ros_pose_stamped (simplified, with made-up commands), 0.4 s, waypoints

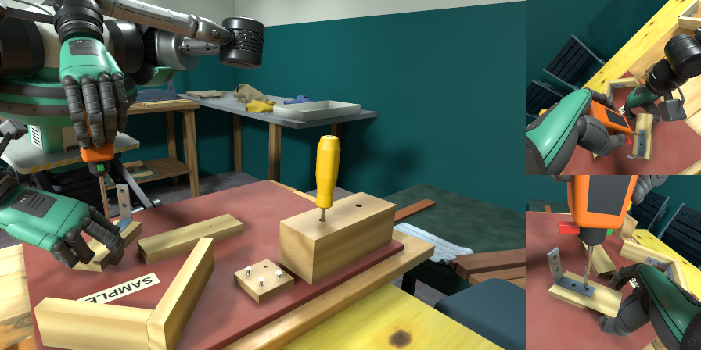R 395 -181 32, -10 37 -93, 89 45 8, 58, tips 15 10 124, 24 83 126, 7 83 125, -10 40 66, -22 39 59. L 364 -142 201, -2 1 -100, -90 43 2, 35, tips 16 -24 124, 21 -75 125, 4 -74 126, -12 -74 122, -28 -71 109. Base. Camera 862 -392 312, -55 76 -33, 81 59 0
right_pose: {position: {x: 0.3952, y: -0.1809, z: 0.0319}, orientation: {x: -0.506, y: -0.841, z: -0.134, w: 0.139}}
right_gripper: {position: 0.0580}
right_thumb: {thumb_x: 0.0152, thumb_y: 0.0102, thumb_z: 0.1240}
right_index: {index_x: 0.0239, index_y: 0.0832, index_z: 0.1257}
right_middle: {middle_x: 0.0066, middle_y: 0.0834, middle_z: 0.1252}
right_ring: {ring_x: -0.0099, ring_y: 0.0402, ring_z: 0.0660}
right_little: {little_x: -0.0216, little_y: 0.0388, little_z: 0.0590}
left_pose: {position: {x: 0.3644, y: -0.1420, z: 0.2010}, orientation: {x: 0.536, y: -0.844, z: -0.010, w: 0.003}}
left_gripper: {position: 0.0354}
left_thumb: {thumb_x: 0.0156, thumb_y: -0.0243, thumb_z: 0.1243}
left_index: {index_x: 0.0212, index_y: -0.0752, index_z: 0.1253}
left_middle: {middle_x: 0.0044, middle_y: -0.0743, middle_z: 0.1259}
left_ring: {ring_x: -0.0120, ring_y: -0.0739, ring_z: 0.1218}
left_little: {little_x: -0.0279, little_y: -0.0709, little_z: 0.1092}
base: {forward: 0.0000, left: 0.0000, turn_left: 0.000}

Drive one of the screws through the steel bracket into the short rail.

right_pose: {position: {x: 0.3950, y: -0.1806, z: 0.0322}, orientation: {x: -0.506, y: -0.841, z: -0.134, w: 0.139}}
right_index: {index_x: 0.0239, index_y: 0.0834, index_z: 0.1257}
right_middle: {middle_x: 0.0065, middle_y: 0.0836, middle_z: 0.1252}
right_ring: {ring_x: -0.0099, ring_y: 0.0401, ring_z: 0.0660}
right_little: {little_x: -0.0212, little_y: 0.0390, little_z: 0.0585}
left_pose: {position: {x: 0.3663, y: -0.1459, z: 0.1985}, orientation: {x: 0.536, y: -0.844, z: -0.008, w: 0.003}}
left_gripper: {position: 0.0205}
left_thumb: {thumb_x: 0.0167, thumb_y: -0.0663, thumb_z: 0.1053}
left_index: {index_x: 0.0200, index_y: -0.0543, index_z: 0.1203}
left_middle: {middle_x: 0.0049, middle_y: -0.0556, middle_z: 0.1191}
left_ring: {ring_x: -0.0116, ring_y: -0.0664, ring_z: 0.1203}
left_little: {little_x: -0.0278, little_y: -0.0707, little_z: 0.1091}
base: {forward: 0.0000, left: 0.0001, turn_left: 0.000}
